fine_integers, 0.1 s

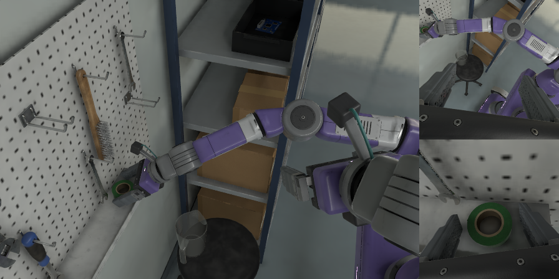R 781 29 1078, 78 21 -60, 26 -97 0, 86. L 306 202 1515, 30 -69 -65, -87 -48 10, 94. Camera 350 581 1912, 22 -68 -70, -95 -31 0
78106,2947,107809,-26827,-3458,-13471,8600,30636,20246,151496,21551,-12172,9075,9400

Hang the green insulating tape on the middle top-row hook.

78107,2931,107810,-26828,-3455,-13478,4600,30641,20251,151491,21550,-12171,9074,9400
